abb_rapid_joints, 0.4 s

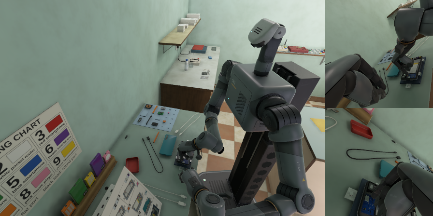R joints 18 0 -70 95 -21 -111 101, 392 79 861, 0 -1 -100, 84 -55 1, 0, tips 24 44 81, 24 52 126, 6 44 75, -13 41 67. L joints -11 39 16 99 -78 87 105, 408 284 981, 8 -43 -90, -34 84 -43, 0, tips 16 -41 123, 24 -52 125, 6 -51 124, -13 -52 121. Torso joints 716. Base. Camera 530 687 1687, -3 -80 -60, -100 6 -3
T_ROB_R: MoveAbsJ [17.9,0.1,-70.3,95.4,-20.6,-110.9,100.7], vmax, fine, tool0;
T_ROB_R: g_MoveTo 0.0;
T_ROB_R: Set_thumb [23.6,43.8,80.6];
T_ROB_R: Set_index [23.9,52.5,125.5];
T_ROB_R: Set_middle [5.6,43.7,75.4];
T_ROB_R: Set_ring [-13.1,40.6,67.2];
T_ROB_L: MoveAbsJ [-11.2,38.7,16.3,99.0,-77.6,86.7,104.5], vmax, fine, tool0;
T_ROB_L: g_MoveTo 0.0;
T_ROB_L: Set_thumb [16.4,-41.2,122.8];
T_ROB_L: Set_index [23.9,-52.2,124.5];
T_ROB_L: Set_middle [5.6,-50.5,124.4];
T_ROB_L: Set_ring [-13.0,-51.6,121.1];
Set_torso [716.4];
Set_base [0.0,0.0,0.0];

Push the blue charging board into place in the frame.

T_ROB_R: MoveAbsJ [17.4,0.0,-70.9,94.7,-20.9,-110.4,101.4], vmax, fine, tool0;
T_ROB_R: Set_thumb [23.7,43.9,80.4];
T_ROB_R: Set_index [23.4,46.2,123.4];
T_ROB_R: Set_middle [5.6,43.5,76.0];
T_ROB_R: Set_ring [-12.6,40.4,67.7];
T_ROB_L: MoveAbsJ [-11.2,38.7,16.4,99.0,-77.6,86.7,104.4], vmax, fine, tool0;
T_ROB_L: g_MoveTo 0.2;
T_ROB_L: Set_thumb [16.4,-44.0,122.4];
T_ROB_L: Set_index [23.9,-50.0,123.7];
T_ROB_L: Set_middle [5.6,-49.8,124.1];
T_ROB_L: Set_ring [-13.5,-51.8,121.1];
Set_base [-0.1,0.0,0.0];
